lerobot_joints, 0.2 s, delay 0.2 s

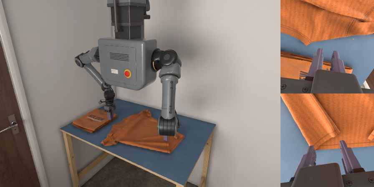R joints -37 16 -17 120 -9 -80 -62, 183 -185 96, 0 0 -100, 100 7 0, 53. L joints 49 75 -119 126 -29 -43 33, 144 324 122, 0 0 -100, -100 -8 0, 20. Torso joints 635. Base. Camera -885 -671 892, 77 52 -37, 55 -83 -1
{"right_j1.pos": -37.3, "right_j2.pos": 15.5, "right_j3.pos": -16.9, "right_j4.pos": 120.0, "right_j5.pos": -8.8, "right_j6.pos": -80.2, "right_j7.pos": -62.3, "right_grip.pos": 56, "left_j1.pos": 49.4, "left_j2.pos": 74.7, "left_j3.pos": -119.0, "left_j4.pos": 126.2, "left_j5.pos": -29.3, "left_j6.pos": -42.8, "left_j7.pos": 33.4, "left_grip.pos": 22, "t1.pos": 634.6, "forward.pos": 0.0, "left.pos": 0.0, "turn_left.pos": 0.0}

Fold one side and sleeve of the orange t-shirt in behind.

{"right_j1.pos": -38.0, "right_j2.pos": 12.6, "right_j3.pos": -12.8, "right_j4.pos": 119.4, "right_j5.pos": -9.6, "right_j6.pos": -79.7, "right_j7.pos": -63.5, "right_grip.pos": 60, "left_j1.pos": 49.4, "left_j2.pos": 74.7, "left_j3.pos": -119.1, "left_j4.pos": 126.2, "left_j5.pos": -29.3, "left_j6.pos": -42.8, "left_j7.pos": 33.4, "left_grip.pos": 22, "t1.pos": 634.6, "forward.pos": 0.0, "left.pos": 0.2, "turn_left.pos": 0.0}
